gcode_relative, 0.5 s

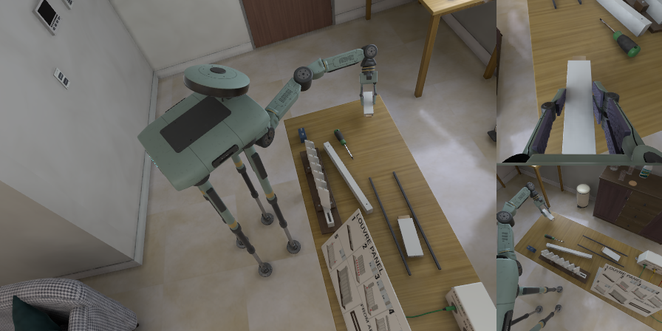R 806 -151 877, -47 -45 -76, -68 73 -1, 44. Base. Camera -185 -949 2170, 18 59 -79, 77 -58 -26

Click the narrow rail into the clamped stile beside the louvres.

G91 G1 X0.4 Y-0.1 Z41.5 A0.0 B0.0 C0.0 S34.9
